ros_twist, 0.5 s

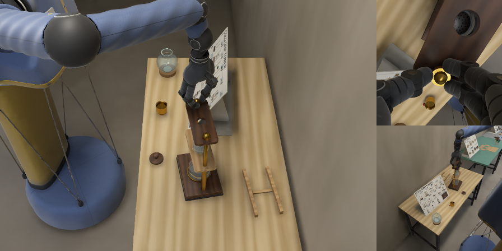R 723 -160 361, -1 0 -100, -68 -73 0, 13, tips 0 -20 177, 15 14 177, -15 18 178. Base. Camera 924 -1182 1421, -15 64 -75, 97 23 1

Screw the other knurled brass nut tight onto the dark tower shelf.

twist: {linear: {x: 0.000, y: -0.004, z: 0.000}, angular: {x: -0.02, y: 0.00, z: -1.79}}
gripper: {position: 0.000}
thumb: {thumb_x: 0.000, thumb_y: 0.000, thumb_z: 0.000}
index: {index_x: 0.000, index_y: 0.000, index_z: 0.000}
middle: {middle_x: 0.000, middle_y: 0.000, middle_z: 0.000}
cmd_vel: {linear: {x: 0.000, y: 0.000}, angular: {z: 0.000}}
